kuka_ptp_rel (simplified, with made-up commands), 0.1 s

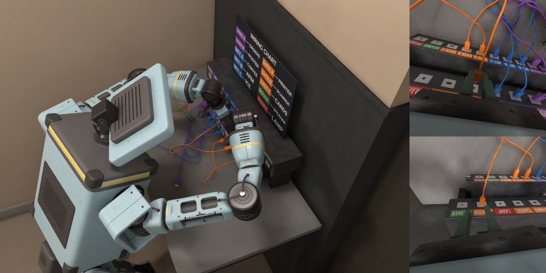R joints 131 40 -92 94 87 -86 56, 591 -208 234, 35 1 -94, 1 100 1, 30. L joints 118 10 -85 70 78 -83 44, 635 15 167, 32 -9 -94, 26 96 0, 16. Torso joints 427. Base. Camera -188 -888 1388, 42 53 -74, 79 -61 1

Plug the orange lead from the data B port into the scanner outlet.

L: PTP_REL {A1 -0.26, A2 -1.25, A3 0.08, A4 -2.92, A5 -0.12, A6 0.49, A7 -1.64}
L: GRIP(0.0)
